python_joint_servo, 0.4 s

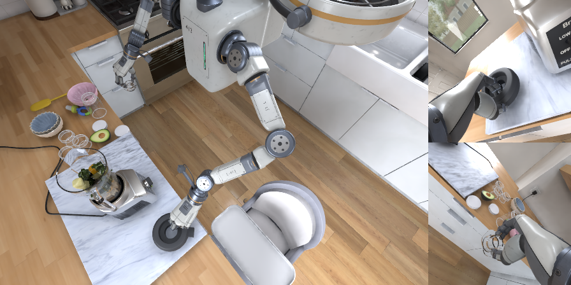R joints 97 111 -140 133 -164 37 -129, 284 -339 1061, 3 -15 -99, 100 10 1, 29, tips 14 23 124, 23 68 125, 7 66 125, -10 43 55, -22 42 51. L joints 24 65 -60 92 9 -32 74, 462 339 985, 15 3 -99, -98 -13 -16, 18, tips 15 -30 124, 24 -64 124, 7 -63 124, -10 -43 56, -22 -42 51. Torso joints 812. Camera 478 535 1825, -34 -38 -86, -77 64 1
right.servo_j([1.692, 1.936, -2.442, 2.327, -2.870, 0.640, -2.247])
right.gripper.move(0.029)
right.move_thumb(0.014, 0.023, 0.124)
right.move_index(0.023, 0.068, 0.125)
right.move_middle(0.007, 0.066, 0.125)
right.move_ring(-0.010, 0.043, 0.055)
right.move_little(-0.022, 0.042, 0.051)
left.servo_j([0.419, 1.126, -1.039, 1.610, 0.154, -0.564, 1.295])
left.gripper.move(0.018)
left.move_thumb(0.015, -0.030, 0.124)
left.move_index(0.024, -0.064, 0.124)
left.move_middle(0.007, -0.063, 0.124)
left.move_ring(-0.010, -0.043, 0.056)
left.move_little(-0.022, -0.042, 0.051)
torso.move(0.812)

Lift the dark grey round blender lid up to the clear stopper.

right.gripper.move(0.014)
right.move_thumb(0.017, 0.046, 0.118)
right.move_index(0.021, 0.053, 0.121)
right.move_middle(0.006, 0.059, 0.123)
right.move_little(-0.021, 0.041, 0.051)
left.servo_j([0.406, 1.106, -1.033, 1.584, 0.129, -0.550, 1.305])
left.gripper.move(0.003)
left.move_thumb(0.020, -0.061, 0.112)
left.move_index(0.022, -0.049, 0.119)
left.move_middle(0.005, -0.049, 0.118)
